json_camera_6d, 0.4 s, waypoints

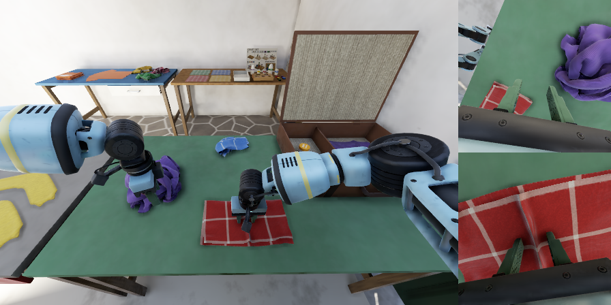R 63 249 569, 0 75 66, -100 2 -3, 42. L -226 128 470, 0 75 66, -35 -61 71, 45. Base. Head 0 41. Camera 1377, 0 -75 -66
{"right": {"position": [0.063, 0.249, 0.569], "rotation": [0.041, 0.660, -0.750, -0.999, 0.024, -0.034], "gripper": 0.042}, "left": {"position": [-0.226, 0.128, 0.470], "rotation": [-0.935, 0.231, -0.268, -0.354, -0.614, 0.706], "gripper": 0.045}, "base": [0.000, 0.000, 0.000], "head": [-0.001, 0.722]}

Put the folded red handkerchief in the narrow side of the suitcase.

{"right": {"position": [0.062, 0.251, 0.570], "rotation": [0.044, 0.653, -0.756, -0.999, 0.024, -0.037], "gripper": 0.029}, "left": {"position": [-0.225, 0.129, 0.470], "rotation": [-0.936, 0.231, -0.267, -0.353, -0.619, 0.701], "gripper": 0.045}, "base": [0.000, 0.000, 0.000], "head": [-0.001, 0.724]}
